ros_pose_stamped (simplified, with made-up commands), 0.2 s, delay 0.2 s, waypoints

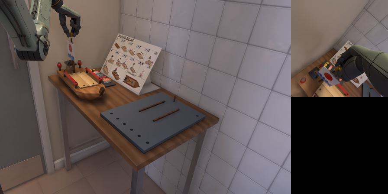R 295 582 1128, 6 3 -100, 86 51 6, 9, tips 19 41 149, 31 71 150, 9 68 150, -13 50 70. Base. Camera 230 -644 1372, 38 80 -46, 92 -37 10
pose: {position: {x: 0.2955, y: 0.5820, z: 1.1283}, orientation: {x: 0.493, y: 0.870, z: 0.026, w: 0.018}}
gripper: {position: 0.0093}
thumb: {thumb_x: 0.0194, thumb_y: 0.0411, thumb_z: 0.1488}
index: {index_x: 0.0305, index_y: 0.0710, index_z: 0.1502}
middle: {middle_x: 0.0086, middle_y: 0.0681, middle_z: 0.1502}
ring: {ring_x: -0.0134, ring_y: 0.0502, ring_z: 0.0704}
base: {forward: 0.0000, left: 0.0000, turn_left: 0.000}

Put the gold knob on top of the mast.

pose: {position: {x: 0.2973, y: 0.5812, z: 1.1183}, orientation: {x: 0.493, y: 0.870, z: 0.027, w: 0.016}}
gripper: {position: 0.0000}
thumb: {thumb_x: 0.0200, thumb_y: 0.0461, thumb_z: 0.1476}
index: {index_x: 0.0299, index_y: 0.0682, index_z: 0.1488}
middle: {middle_x: 0.0081, middle_y: 0.0677, middle_z: 0.1490}
ring: {ring_x: -0.0134, ring_y: 0.0489, ring_z: 0.0716}
base: {forward: -0.0004, left: 0.0000, turn_left: 0.000}
